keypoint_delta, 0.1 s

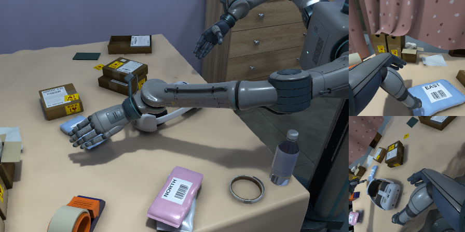R 130 473 1099, -21 34 -92, -74 55 37, 93, tips 15 -10 122, 21 103 119, 4 105 123, -13 105 119, -28 101 98. L -242 542 674, -62 73 30, 63 23 75, 93, tips 14 10 122, 21 -103 119, 4 -105 123, -12 -106 119, -28 -102 98. Camera 622, 0 59 81, 100 0 0

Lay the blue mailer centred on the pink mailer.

R500500500 L489502502524490521503501538t500500500i500500500m501500500l500500500
